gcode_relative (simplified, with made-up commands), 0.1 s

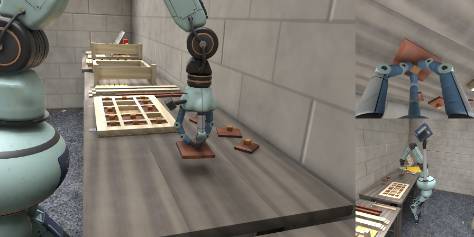R 392 -111 87, 0 0 -100, 12 99 0, 15, tips 0 -14 143, 15 7 143, -15 6 144. Base. Camera 125 -785 388, 29 90 -32, 96 -29 4

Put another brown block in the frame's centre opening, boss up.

G91 G1 X-0.3 Y1.3 Z0.0 A0.0 B0.0 C0.0 S0.0
M100 (middle) 1.2 1.4 -0.7
